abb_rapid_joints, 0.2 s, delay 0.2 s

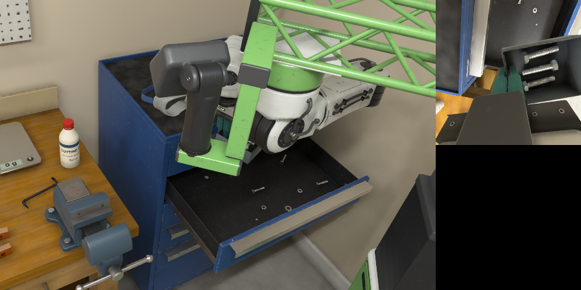R joints 132 83 -96 136 -110 96 -65, 420 -290 1042, -7 -19 -98, -93 37 0, 6. Torso joints 519. Camera 383 743 1821, 4 -78 -63, -97 -17 16
MoveAbsJ [132.3,83.4,-95.7,136.3,-109.6,95.9,-64.6], vmax, fine, tool0;
g_MoveTo 6.2;
Set_torso [519.3];

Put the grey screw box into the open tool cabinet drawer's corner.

MoveAbsJ [137.2,74.4,-109.0,134.7,-123.5,95.9,-50.6], vmax, fine, tool0;
g_MoveTo 0.2;
